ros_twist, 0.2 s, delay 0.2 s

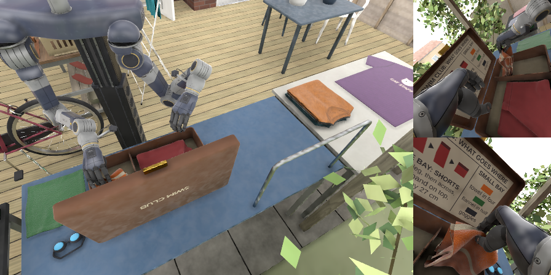R 482 117 1013, 50 25 -83, 78 29 56, 7, tips 14 30 124, 22 52 126, 3 52 128, -13 48 122, -28 85 110. L 287 396 1112, 22 -13 -97, -83 49 -26, 42, tips 15 -18 124, 21 -75 125, 4 -76 125, -13 -76 122, -27 -78 109. Base. Camera 897 463 1806, -61 5 -79, 5 100 2

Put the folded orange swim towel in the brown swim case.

right_twist: {linear: {x: -0.048, y: -0.020, z: -0.028}, angular: {x: -0.02, y: 0.10, z: 0.00}}
right_gripper: {position: 0.000}
right_thumb: {thumb_x: 0.000, thumb_y: 0.000, thumb_z: 0.000}
right_index: {index_x: 0.000, index_y: 0.000, index_z: 0.000}
right_middle: {middle_x: 0.000, middle_y: 0.000, middle_z: 0.000}
right_ring: {ring_x: 0.000, ring_y: 0.000, ring_z: 0.000}
right_little: {little_x: 0.000, little_y: 0.000, little_z: 0.000}
left_twist: {linear: {x: 0.000, y: 0.000, z: 0.000}, angular: {x: 0.00, y: 0.00, z: 0.00}}
left_gripper: {position: 0.042}
left_thumb: {thumb_x: 0.000, thumb_y: 0.000, thumb_z: 0.000}
left_index: {index_x: 0.000, index_y: 0.000, index_z: 0.000}
left_middle: {middle_x: 0.000, middle_y: 0.000, middle_z: 0.000}
left_ring: {ring_x: 0.000, ring_y: 0.000, ring_z: 0.000}
left_little: {little_x: 0.000, little_y: 0.000, little_z: 0.000}
cmd_vel: {linear: {x: 0.000, y: 0.000}, angular: {z: 0.00}}
